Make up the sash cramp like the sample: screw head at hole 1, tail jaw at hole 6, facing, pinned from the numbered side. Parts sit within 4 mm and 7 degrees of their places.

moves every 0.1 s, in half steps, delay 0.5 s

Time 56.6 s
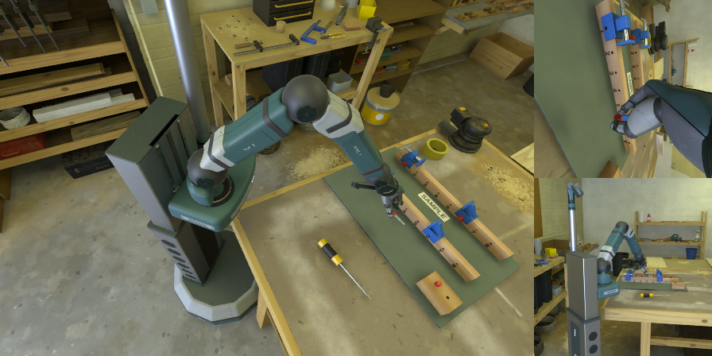C555 R622700361530580448567521571004t516533624i516560626m507544565e527588365

R463528571464436504500i500494498
R462532573466434504500t501507498i501493497
R460536574468434503500t500508498i501492497m500500499
R461538570472442501500t501509497i502491497m500500498
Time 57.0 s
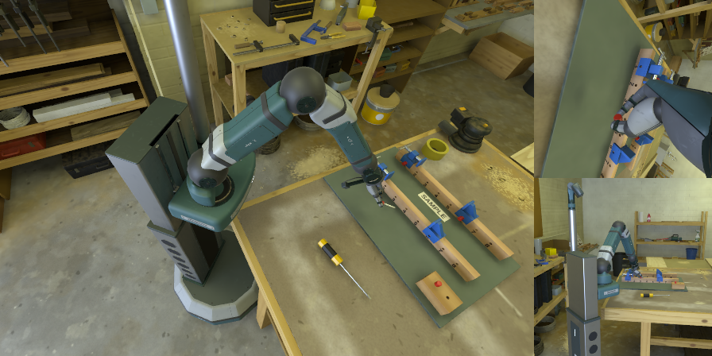C555 R616704375552566446528546584004t516533624i516560626m507544565e526587371

R466538561478452500500t501510497i502490497
R479532542486468500500t501511496i502489496m500501498
R490520524492482501500t500507498i500492498
R494510511496492501500t500504499i500495499m499500500
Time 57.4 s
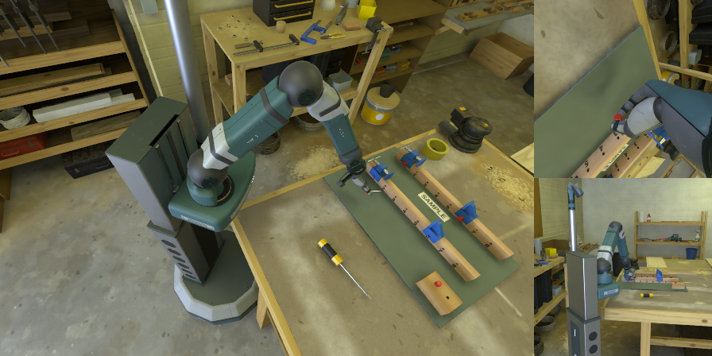C555 R609711390573556461488567574004t516533624i516559625m507544565e526589378

R497504507m500499502
hold
R500500500500500500500m500500502
hold
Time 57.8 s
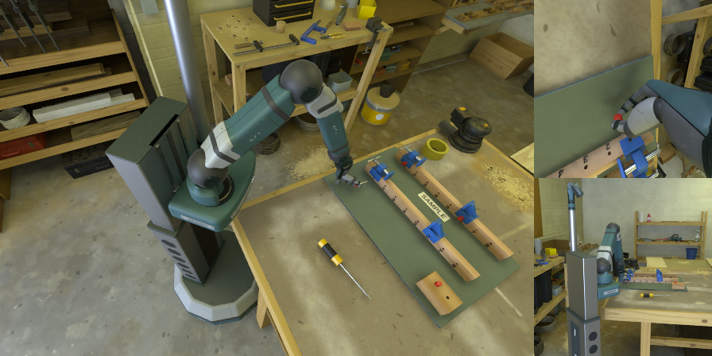C555 R604717400581552475470575560004t516534624i516559625m507545563e528592383

hold
hold
R516500509500498500500
R534500519498496498500
R540500522498494498500
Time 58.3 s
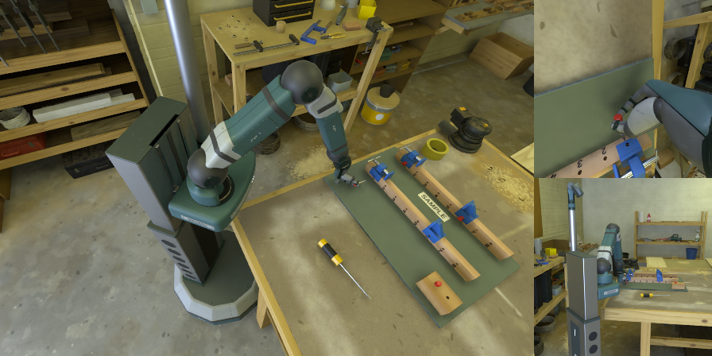C555 R604718400582552476470575559004t516533624i516560626m506544565e528592384

R538500522498494498500
R529498517
R520500513
R515500508
R511500506
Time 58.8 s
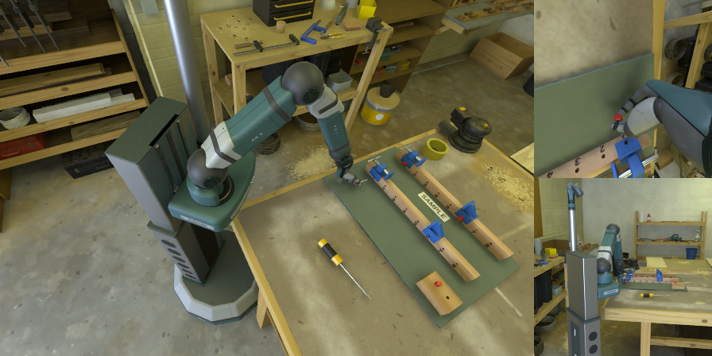C555 R609718403582552477469575558004t516533624i516560626m506545565e530595385

R507500503
hold
hold
hold
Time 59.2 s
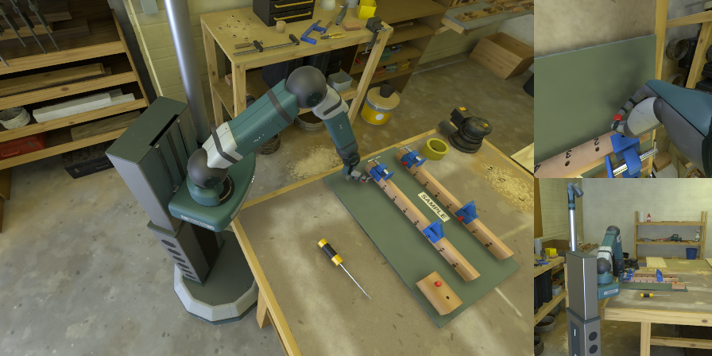C555 R615718406583551478468576557004t516533624i516560626m506545565e532597386

hold
R505500503
R511500506
R518500509
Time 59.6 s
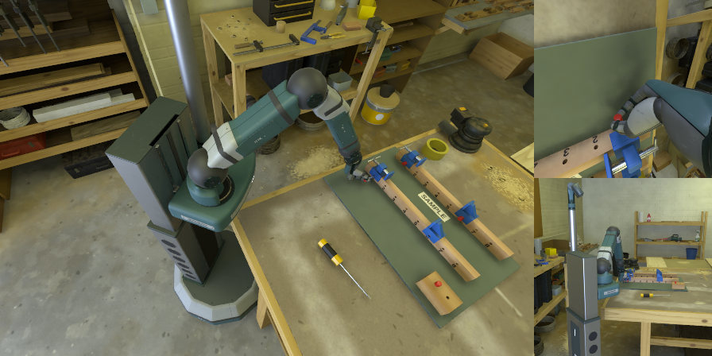C555 R616718407583551478468576557004t516533624i516560626m506545565e532598386

R522500512500500500500
R525500514
R524500512
R520500511500500500500
R515500508
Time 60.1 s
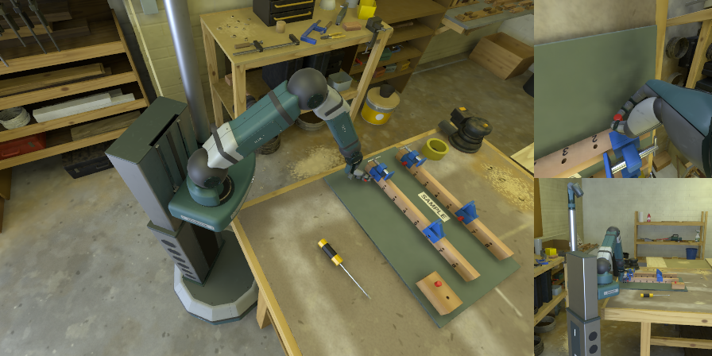C555 R617718407583551478468576557004t516533624i516560626m506545565e533599387

R511500506
hold
hold
R500498500
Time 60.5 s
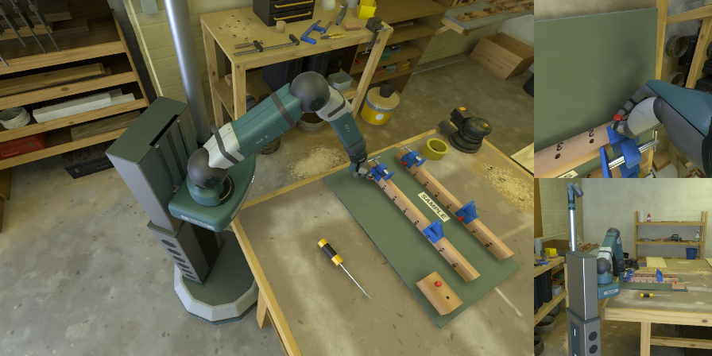C555 R623718410583552479468576557004t516533624i516560626m506545565e535602388

hold
hold
hold
Rt500502499i500497499
